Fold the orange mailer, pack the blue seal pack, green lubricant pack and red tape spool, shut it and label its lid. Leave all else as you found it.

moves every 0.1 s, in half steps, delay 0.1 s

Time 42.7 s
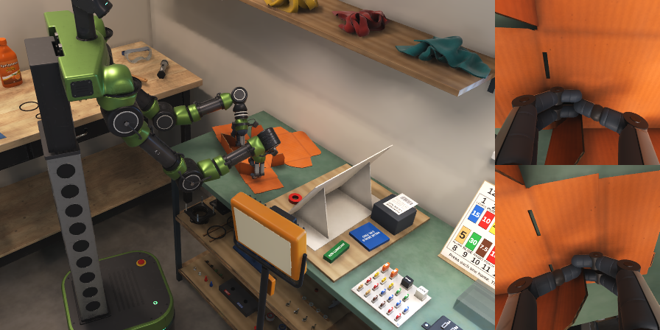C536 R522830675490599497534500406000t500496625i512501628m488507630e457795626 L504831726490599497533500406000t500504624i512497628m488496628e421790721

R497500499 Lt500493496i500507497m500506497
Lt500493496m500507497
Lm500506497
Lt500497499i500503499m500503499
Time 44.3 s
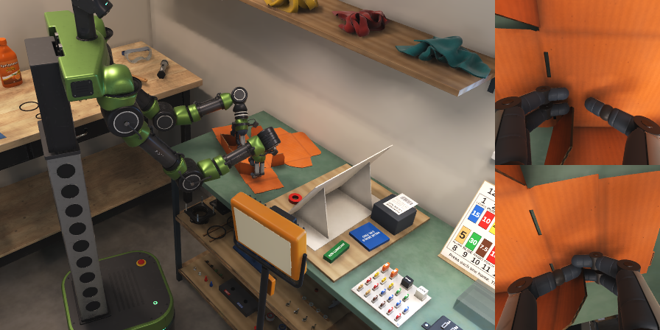C536 R522830675491599497534500406000t500496626i512501628m488507630e456795626 L503830727491600497534501406019t500518629i512481631m488483631e420792721

L465482522504494486500t500501500i500502500
L463480522505494488500m500499500
L464482524505494488500
L469484521505494490500
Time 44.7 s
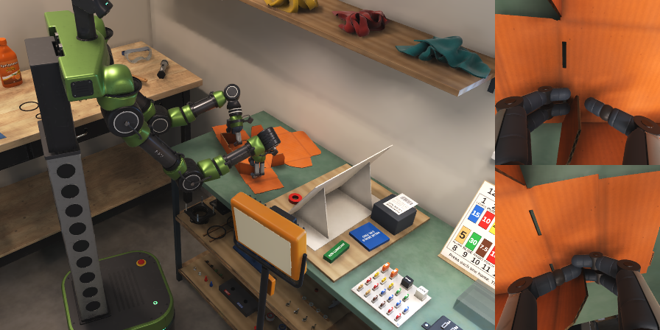C536 R522830675491600497534500406000t500496626i512501628m488507630e456795625 L498828730498600499537500407018t500518629i512483630m488483631e413796721

L474486517503496491500
L482490510
hold
hold
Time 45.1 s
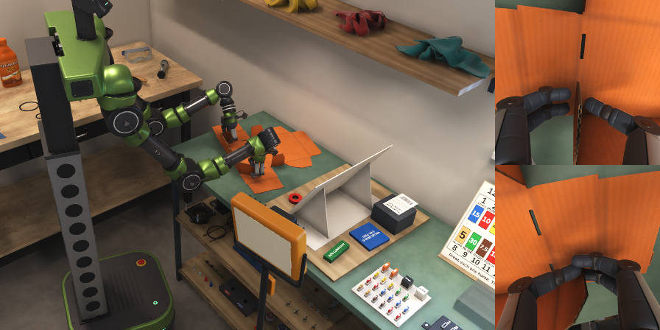C536 R522830675491600497534500406000t500496626i512501628m488507630e457795625 L495826733503600501539500408018t500518629i512483630m488483631e409799721

L498500501502500499500t500499500i500501500m500502500
Rt500511493i500494496 Lt500495500i500505500m500505500
hold
Lt500495500i500505500m500505500
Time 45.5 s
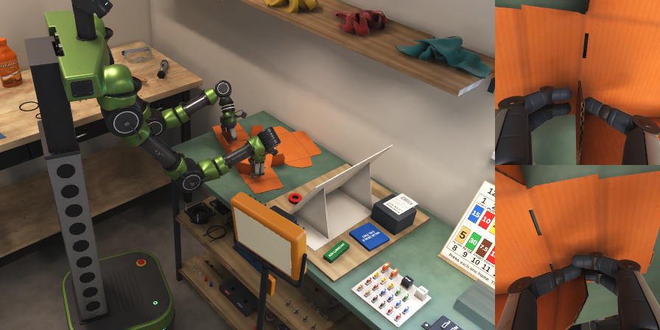C536 R522830675491600497534500406000t500496626i512501628m488507631e456795626 L494826733503600502539500408011t500514629i512487630m488487631e409799721

Lt500495500i500505500m500505500
Lt500495500i500505500m500505500
Lt500495500i500505500m500505500
Lt500498500i500502500m500505500
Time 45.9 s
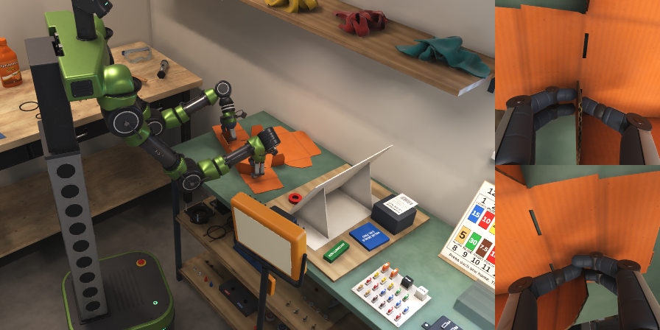C536 R522830675491600497534500406000t500496626i512501628m488507631e456795626 L494826733503600502539500408001t500509630i512491631m488492631e409799721

Lt500497497i500503498m500502498
Lt500491493i500507495m500506495
Lt500486489i500511493m500510493
hold
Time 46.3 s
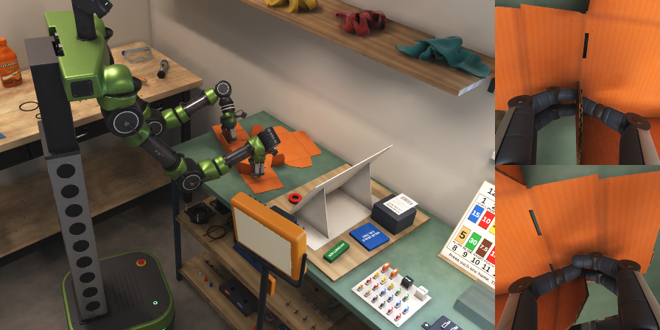C536 R522830675491600497534500406000t500496626i512501628m488507631e456795625 L494826733503600502539500408000t500508628i512492630m488493630e409799721

Lt500486490i500511493m500510494
Li500511494
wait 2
Rt500507495i500496497m500491495 L500506500496500506500
R497502499500498500500t500502499i500499499m500498499 L500516500495498510500
R497500499502494499500t500499500i500501500m500501500 L503526501492498515500
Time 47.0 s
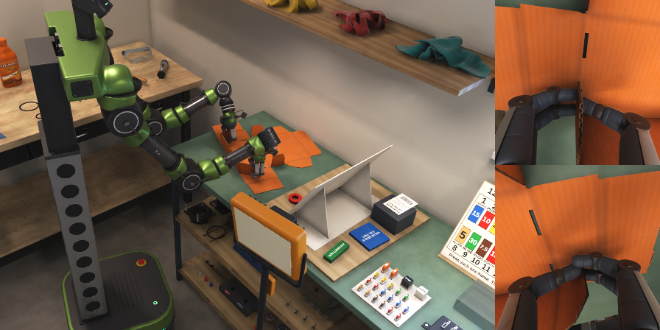C536 R522830675491600497534500406000t500496626i512502628m488507631e456795625 L495826733502600501539501408000t500508628i512493630m488493630e410798721

R495498497503488497500t500497500i500502500m500502500 L504528501492500515500
R493494498507488496500t500496500i500503499m500504500 L504526501492500515500
R491492499508492493500t500494501i500507500m500506500 L502524499494500513500
R490490501510498492500t500485502i500514501m500513500 Lt500488492m500511494
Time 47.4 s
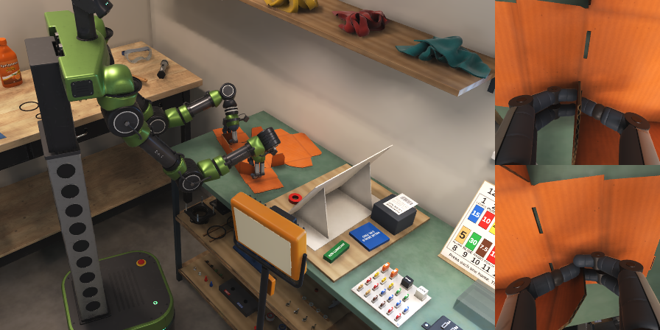C536 R521829675492600498539502408000t500493626i512505628m488510631e456796625 L495830733493600497539500408000t500507627i512493630m488493629e414796723

R490490501508500493500t500485503i500516502m500512500
R490492503508500493500i500513502
R491492505506500494500t500495501
R487494519508500498500
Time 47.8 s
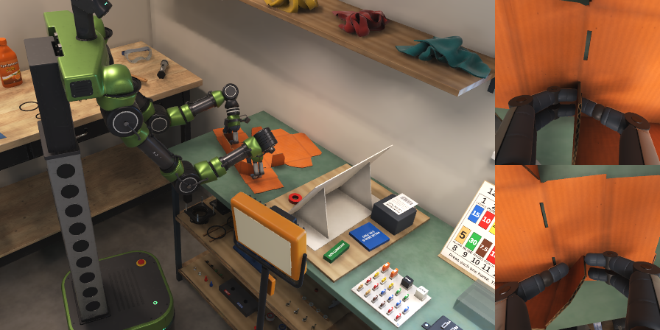C536 R520828675496600503539504408026t500478629i512521630m488522631e453798623 L495831733491600496540500408000t500507627i512493629m488493629e414795723

R483492533509500501500t500499501
R478494549512500505500
R475496559512500505500
R470498564509500503500
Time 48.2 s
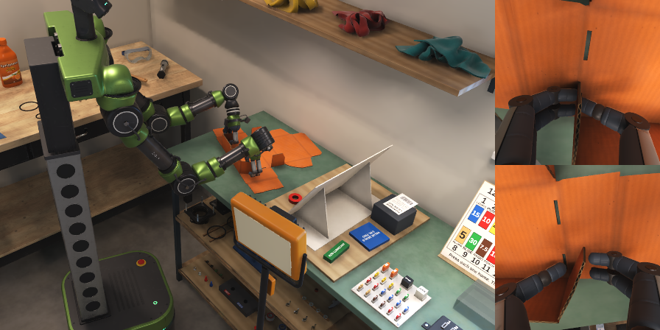C536 R517827680496600509539509409029t500476630i512523630m488523631e452799625 L495831733491600496540500408000t500507627i512493629m488493629e415795723

R470498564507500502500
R467498561505500503500
R465498555i500499500m500499500
R466500545
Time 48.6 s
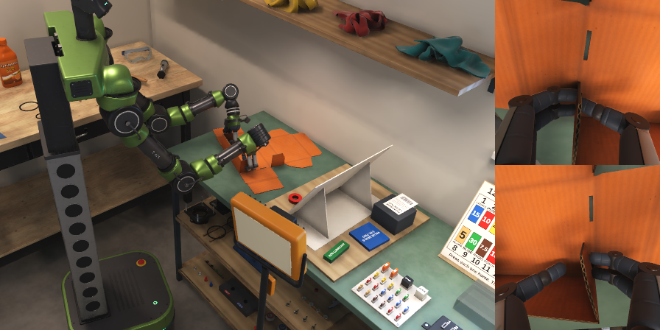C536 R513827691495599512539513409030t500476630i512523630m488525631e450799628 L495831733491600496540500408000t500507627i512493629m488493629e415795723

R469500533m500497499
hold
R490496508
R506478504499500498500
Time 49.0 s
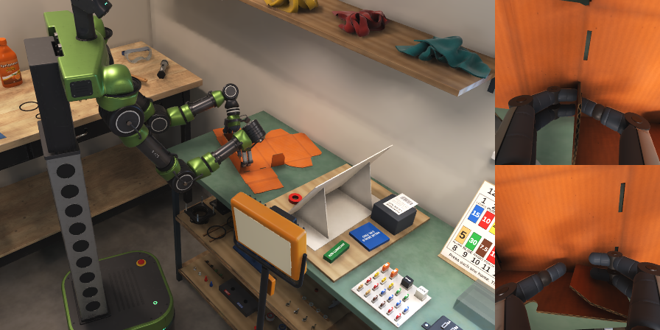C536 R508827696494599513539514409029t500476630i512523630m488523630e448799629 L495831733491600496540500408000t500507627i512493629m488493629e415795723

R518456505497500497500
R533434498492500496500
R541422485486500496500m500499500
R550428465482500497500 Li500511493
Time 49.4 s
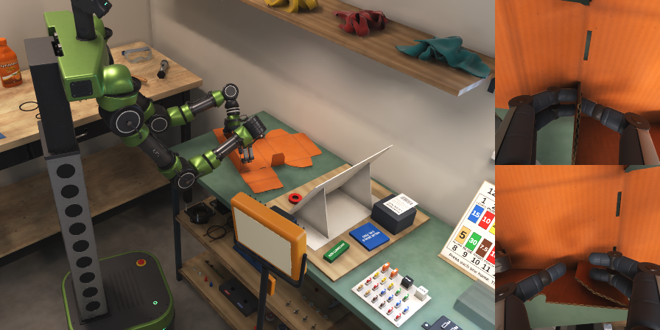C536 R511820696496599510539511409029t500476630i512523630m488522630e453796632 L495831733491600496540500408000t500507627i512493629m488493629e415795723

R550440452481500500500
R537462459485500501500m500501500
hold
hold
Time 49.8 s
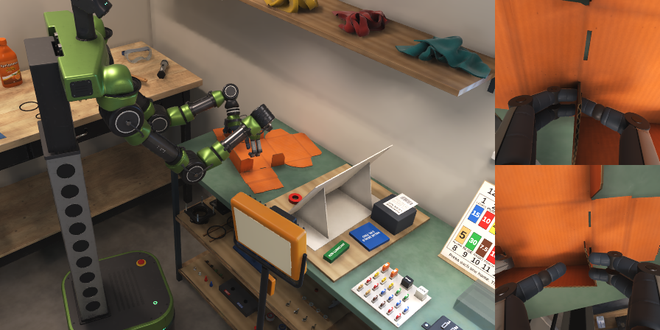C536 R518811690496600501539503408029t500476630i512523630m488522630e459791633 L495831733491600496539500408000t500507627i512493629m488493629e415795723

R501498497
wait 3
R500500500
R503502501
hold
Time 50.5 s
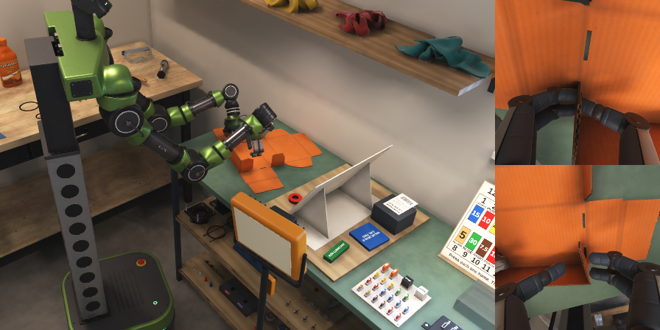C536 R519810689496600500540502408029t500476630i512523630m488523630e460790633 L495831733491600496539500408000t500507627i512493629m488493629e415795723

hold
hold
hold
R540498502499500503500t500502499i500499500m500499500
R582496505t500507496i500495498m500495498
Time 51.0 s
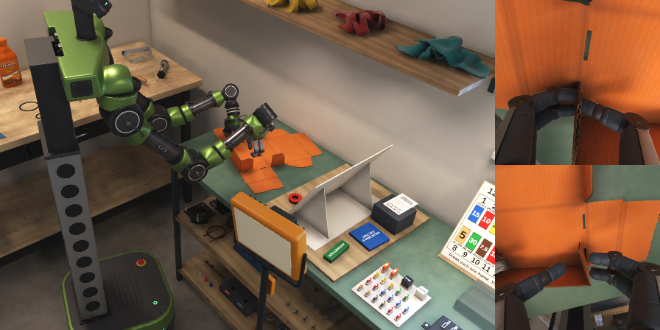C536 R519811689496600500540502408029t500476630i512523630m488523630e461790634 L495831733491600496539500408000t500507627i512493629m488493629e415795723

R617498510497502503500t500502499i500499500m500499500
R625508516497502503500t500507497i500495498m500495498 Lt500489493i500512493
R615526524t500499502i500499501m500499501
R599544527498500501500t500503499i500497499m500497499
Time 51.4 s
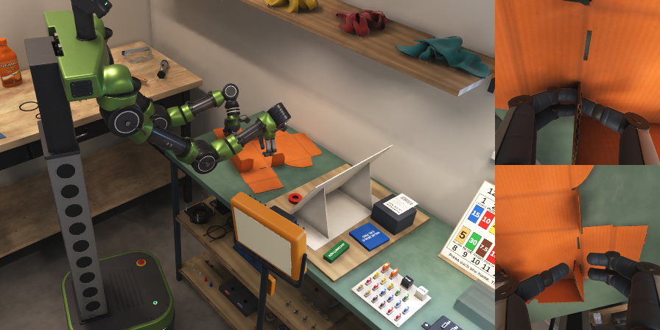C536 R537811691494600499539501408019t500482627i512519629m488519629e475774638 L495831733491600496540500408000t500507627i512493629m488493629e414795723

R571556523498500501500t500498502i500501501m500501501
R544560517t500498501i500500501m500500501
R520550510
R506532506499500498500
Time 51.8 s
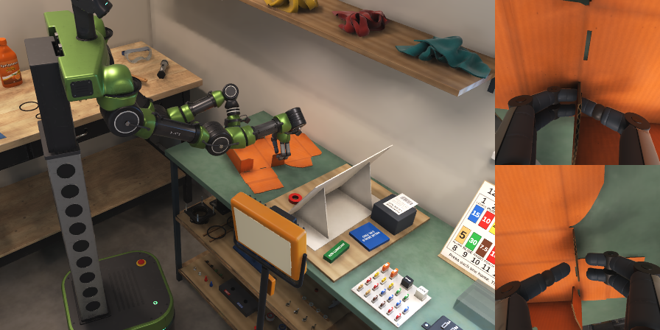C536 R549820695492600497539501408021t500481629i512519630m488519630e483759641 L495831733491600496540500408000t500507627i512493629m488493629e414795723

hold
Rt500500501
Rt500504501i500495500m500495500
hold
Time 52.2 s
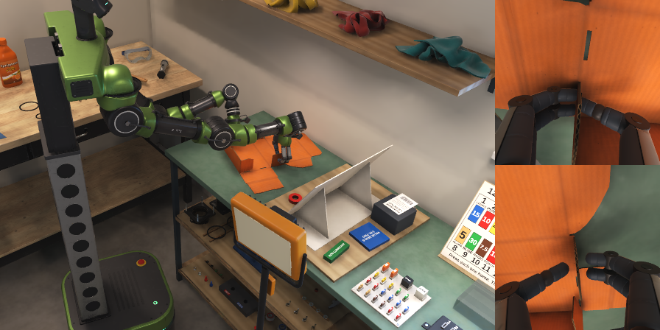C536 R549823695493600497539500408021t500480629i512519630m488519630e483758642 L495831733491600496540500408000t500507627i512493629m488493629e414795723

Rt500505500i500495500m500495500
Rt500505500i500495500m500495500
Rt500505500i500495500m500495500
Rt500505500i500495500m500495500
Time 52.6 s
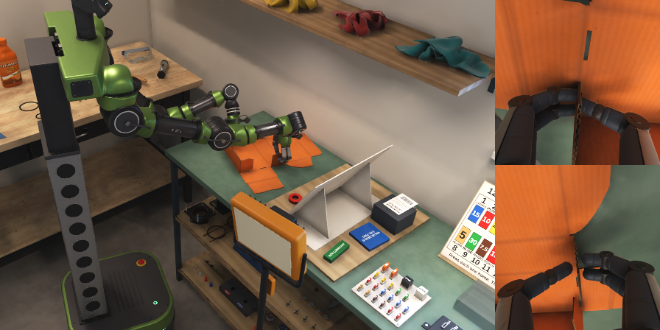C536 R549823696493600497539500408008t500487630i512512631m488512631e483758642 L495831733491600496540500408000t500507627i512493629m488493629e414795723

Rt500505500i500495500m500495500
Rt500505500i500495500m500495500
Rt500501500i500499500m500499500
Rt500506495i500496497m500496497
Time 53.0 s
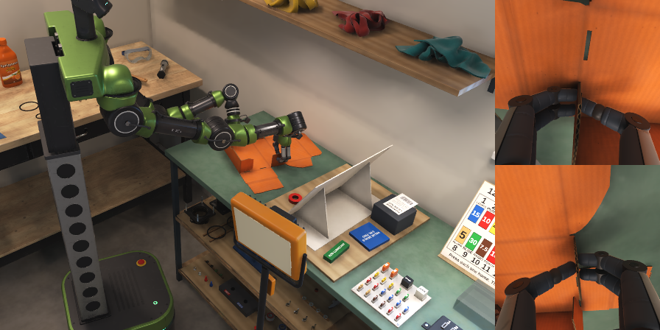C536 R549823695493600497539500408000t500491631i512508631m488508631e483758642 L495831733491600496540500408000t500507627i512493629m488493629e414795723

Rt500512490i500492494m500492494
Rt500515488i500489492m500489492
Rt500513490
Rt500513491i500489494m500489494
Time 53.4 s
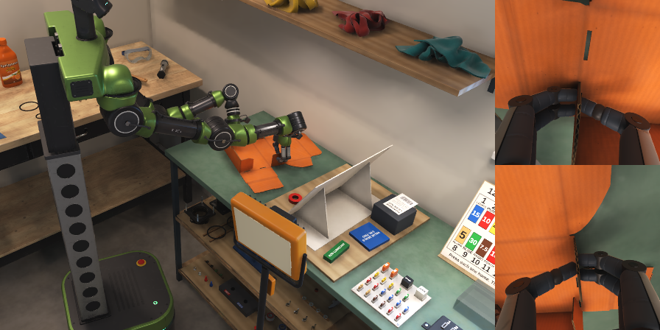C536 R549823695493600497539500408000t500493628i512507629m488507629e483758642 L495831733491600496540500408000t500507627i512493629m488493629e414795723

Lt500489494i500512492
hold
R497498499
R496498499
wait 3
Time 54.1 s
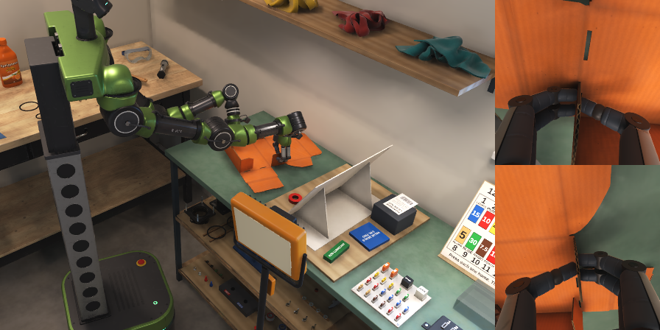C536 R549823695493600497539500408000t500493628i512507629m488507629e483759642 L495831733491600496540500408000t500507627i512493629m488493629e414795723

R494500500503500495500
R489502499506500487500
R484500497510500478500
R479498494512500473500
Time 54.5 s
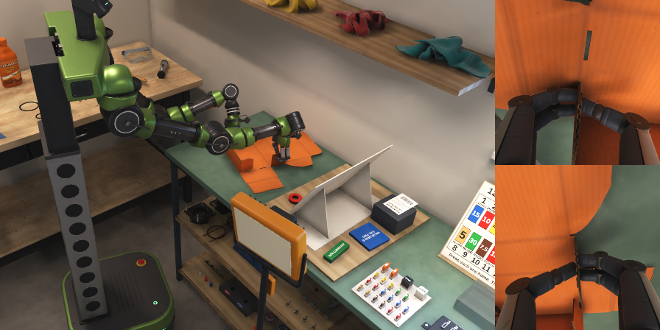C536 R549823695498600500539500408000t500493628i512507630m488507629e479767640 L495831733491599496539500408000t500507627i512493629m488493629e414795723

R477494493513500468500
R472492492514500466500
R470492491515500463500
R465494488517500461500
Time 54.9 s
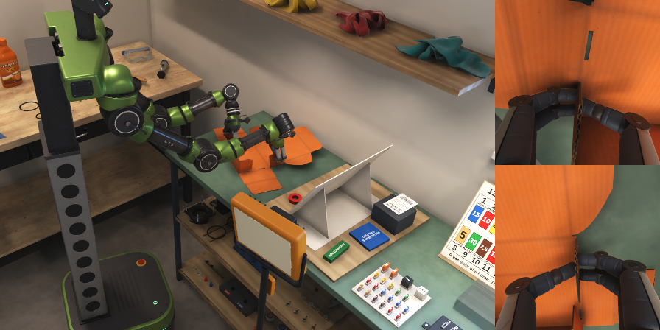C536 R546822694517598507538500408000t500493628i512508630m488507629e468783635 L495831733491599496539500408000t500507627i512493629m488492629e414795723

R462496487517500461500
R458500486517500461500t500513491i500487492
R456504487517498461500
R454512488517498461500
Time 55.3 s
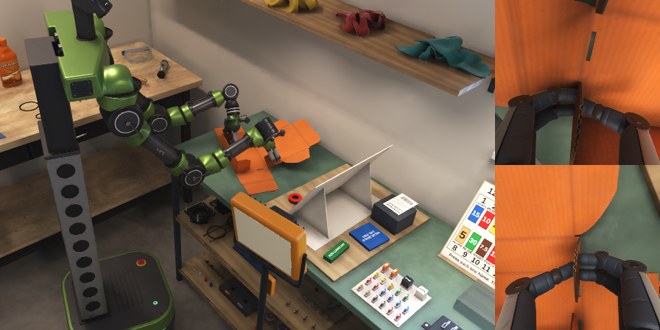C536 R541820692538591516538500407000t500492629i512509631m488507630e454796628 L495831733490599496539500408000t500507627i512493629m488491629e414795723

R456520487517498461500
R456528489517498461500t500514489i500487493
R461536490515498463500
R465540490514498466500
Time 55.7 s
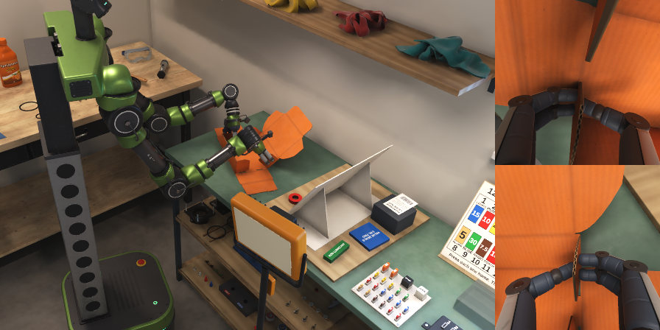C536 R536820690558578524538500407000t500493628i512509630m488508630e439805621 L495831733491600496539500408000t500507627i512493629m488491629e415795723

R472544492510498474500
R477548495508498480500 Lt500490495m500513493
R485552499505498488500
R492558501
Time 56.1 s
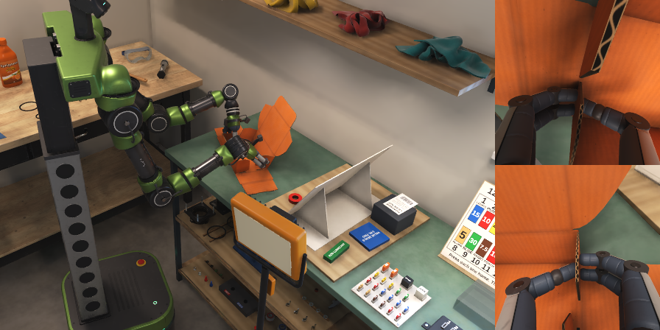C536 R532822688569567528537500407000t500495625i512510630m488509630e429809616 L495831733491600497539500408000t500507627i512493629m488491629e415795723

R497558503t500511494
R501558504 Lt500492496i500509494m500510495
R504546505 Lt500497499i500503498m500503499
Lt500501500i500499500m500499500
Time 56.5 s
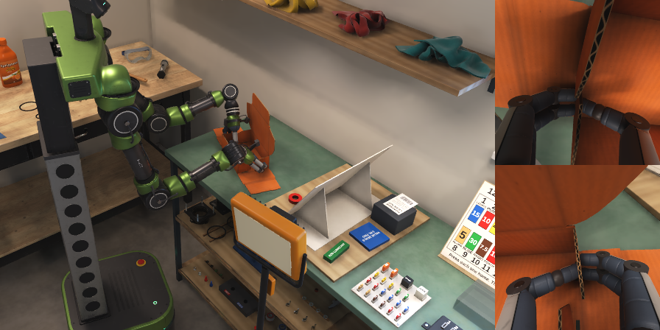C536 R531827688570566529538500407000t500496623i512510630m488510631e427810615 L495831733491600496539500408000t500507627i512493629m488492629e415795723

Lt500502500i500498500m500497500
L500512500t500504500i500497500m500496500
R505532503499498504500 Lt500504500i500496500m500496500
hold
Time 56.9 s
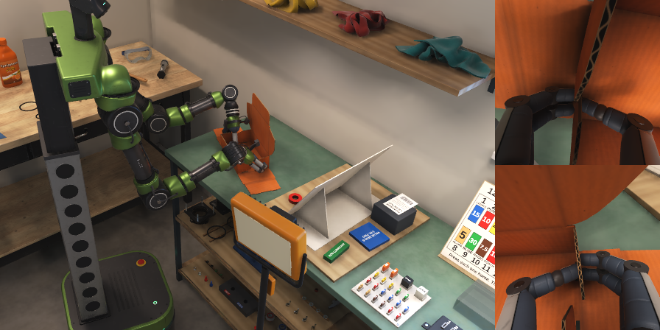C536 R532827688570566528538500408000t500496623i512510630m488510631e427810615 L495832733491599496540500408005t500511627i512490629m488488629e414795723

Lt500503501i500497501
L503498501t500506501i500495501m500496501
L508482504501500496500t500509502i500494501m500495501
L514460504505500488500t500509502i500495501
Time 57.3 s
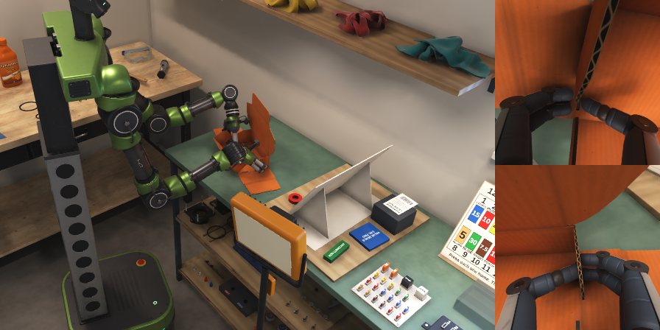C536 R532827688570566529538499408000t500496623i512510630m488510631e427810615 L495831733491600496540500408016t500517628i512484630m488484630e414795723

L512436505508502479500t500504501m500497501
L507418502512502471500
L503410501515502468500t500499500
L498412507513500468500
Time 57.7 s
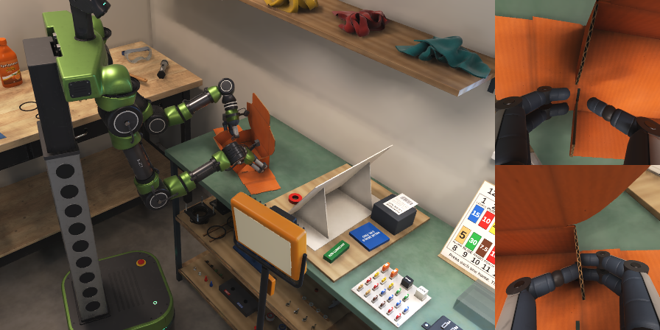C536 R532827688570566529538500408000t500496623i512510630m488510631e427810615 L496819734506600502539500408022t500521629i512482630m488482631e412797722

L481432544503500478500i500499500
L459456589492500490500
L448486626484500497500
L451514640481498500500
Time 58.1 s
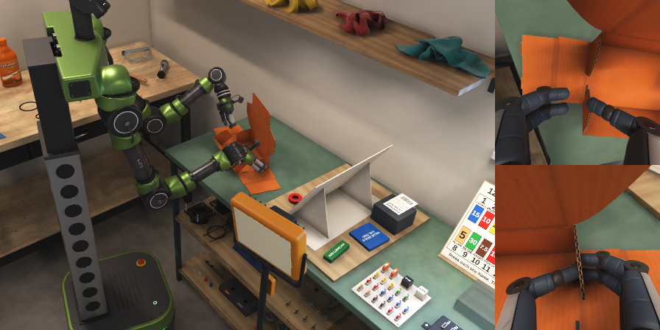C536 R532827688570566529538500408000t500496623i512510630m488510631e427810615 L492810744515599501539495408022t500520629i512481630m488481631e409798727

L469550636478502503500
L487578622479504507500
L504586596483506507500
L511578566487504506500
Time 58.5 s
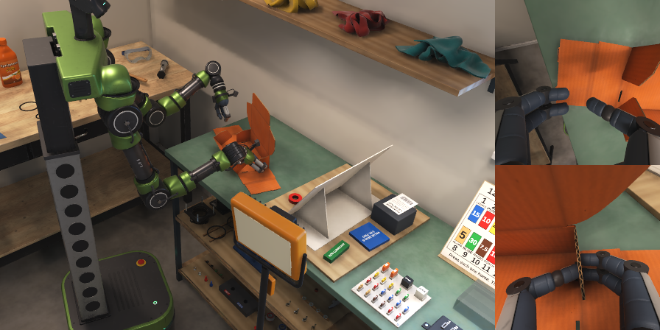C536 R532827688570566529538500408000t500496623i512510630m488510631e427810615 L488820764513599489537485409022t500520629i512481630m488481631e408794738

L512552536
L507528517
hold
hold
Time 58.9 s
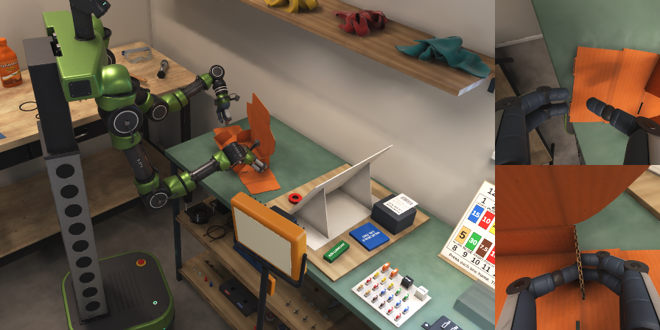C536 R532827688570566529538499408000t500496623i512510630m488510631e427810615 L489826769512598486537482409022t500520629i512481630m488481631e410792741

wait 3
L504504501
L506504500
L506504500
hold
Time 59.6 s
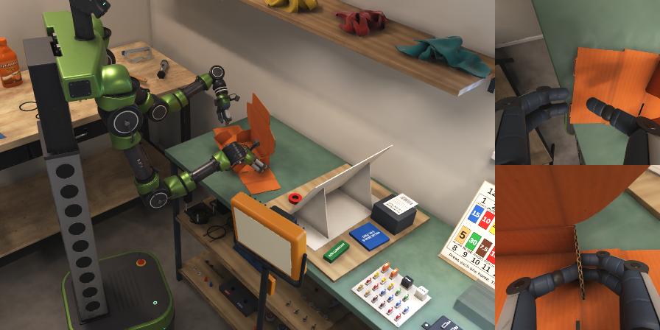C536 R532827688570566529538499408000t500496623i512510630m488510631e427810615 L489826769512598486537483409022t500520629i512481630m488481631e410792741

hold
L497500497
L467488477503498495500
L435476450507498489500
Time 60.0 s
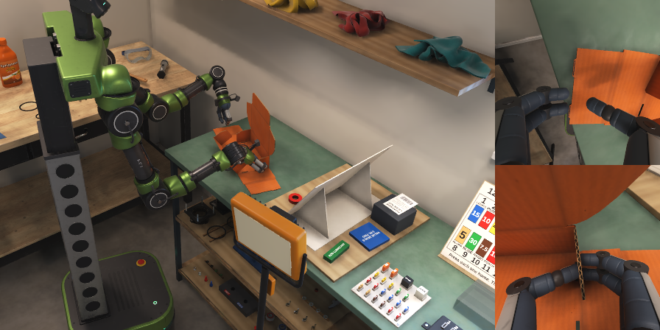C536 R532827689570566529538500408000t500496623i512510630m488510631e427810615 L488826768512598486537483409022t500520629i512481630m488481631e409793740

L411470422512496484500
L409470401513498481500
L419480387512502484500
R503530503499500504500 L435488376511506488500
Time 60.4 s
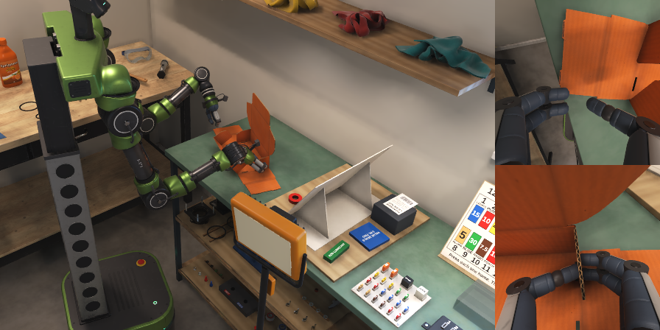C536 R532827689570566529538499408000t500496623i512510630m488510631e427810615 L474821754522597494537486408022t500520629i512481630m488481631e393805727

R503530503497500511500 L453498368510506491500
R503530503495498518500 L472506362511504488500
R505530503493498523500 L493516361510502486500
R505530503492498526500 L509522367510502486500
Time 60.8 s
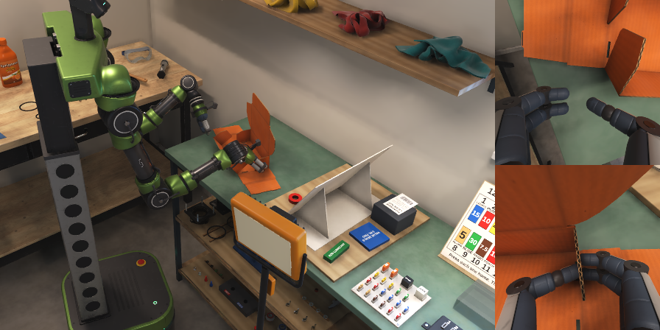C536 R532827689566570527538500408000t500496623i512510630m488510631e429809616 L468821732529596500534490406022t500520629i512481630m488481631e380811714

R504530501492500526500 L520524388508502487500
R503528501493500523500 L529522415507502489500
L546518454
L559514481
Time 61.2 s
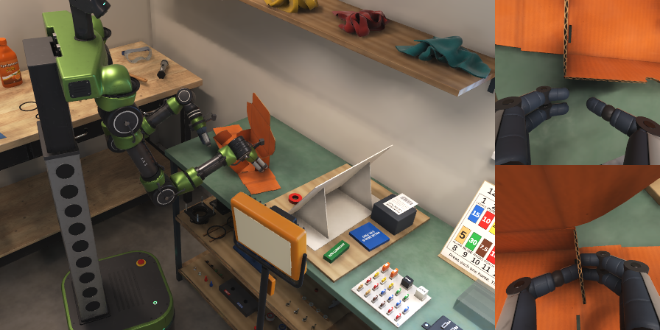C536 R532828688558578524538500408000t500496623i512510630m488510631e434807618 L472825717534594504532492406022t500520629i512481630m488481631e374812708

R503526501498500507500 L559502502
L547490508
L537484511
L533482512
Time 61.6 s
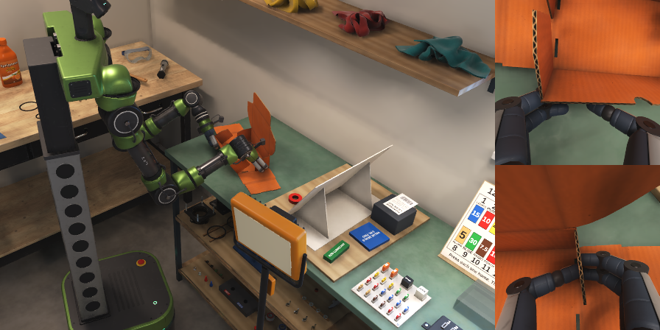C536 R532828688557579523538500407000t500497623i512510630m488510631e434807619 L481824717535594504532492406022t500520629i512480630m488481631e381811710

L533488512
L531490511i500501500
R503526501503498497500 L523496507
R501528502505498490500 L514498504i500502500
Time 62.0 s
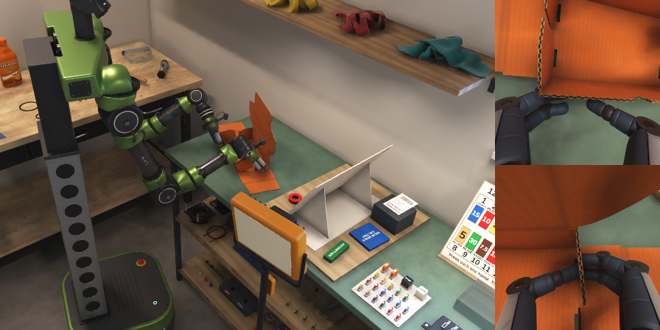C536 R532828689557578524538500407000t500496623i512510630m488510631e434807619 L485822719535594504532492406023t500520629i512480631m488481631e386809712

R500528500507498483500
R500526500506498481500 Li500503500
R500526500506498481500
R500526500507498483500
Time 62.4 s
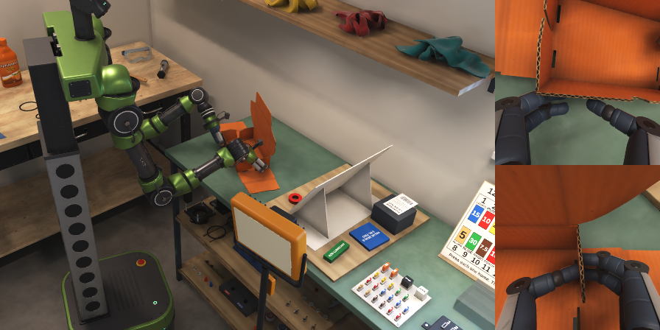C536 R532828689565571527538500407000t500497623i512510631m488510631e430809616 L486822719535594504532492406023t500520629i512480631m488481631e387809712

hold
R499528498 Li500503499
hold
hold
Rt500507497i500487492m500487493
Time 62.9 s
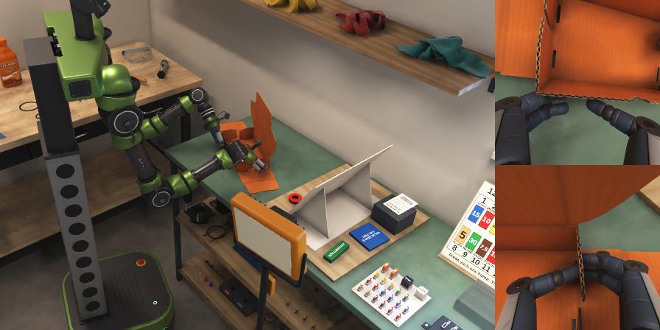C536 R532827689566569528538500408000t500496623i512510631m488510631e429809616 L486822720535594504532492406022t500520629i512481631m488481631e387809712

Rt500505500i500489494m500490495
Rt500503501i500491495m500491496
Rt500502502i500492496m500492497
Rt500502502m500493497
Rt500502501i500493497m500494497
Rt500502500i500494497
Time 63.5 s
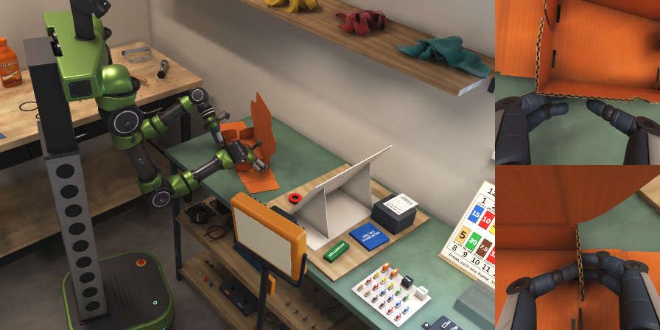C536 R532828689566570528539500408000t500495626i512510631m488509630e429809616 L486822719535594504532492406022t500520629i512481631m488481631e387809712

Rt500502500m500495498
Ri500495498
Rt500502500
Rm500496499 L496484506499500504500
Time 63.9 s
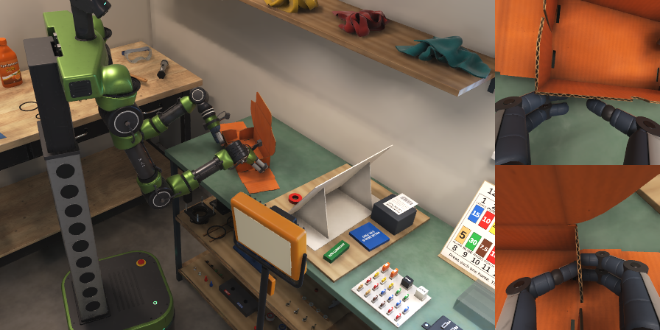C536 R532828688566570528539501408000t500494627i512509631m488509630e429809616 L486822719535594504532492406022t500520629i512481631m488481631e387809712

Rt500502500 L486458515500502513500
L489436531500502519500
Rt500502500 L506432551502502525500i500500499
L533446563500502527500i500499500
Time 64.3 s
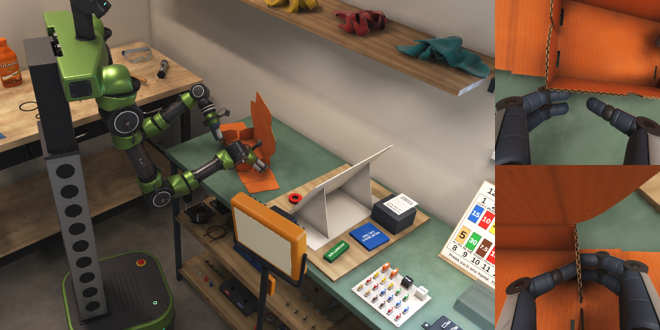C536 R532828688565570528539501408000t500493627i512509630m488509630e430809616 L484816722529596503532494405021t500520629i512483630m488481631e394807715

L558468569500504527500
L568488560500504525500i500498501
R498524501 L564502547500502521500
L545506529501502515500
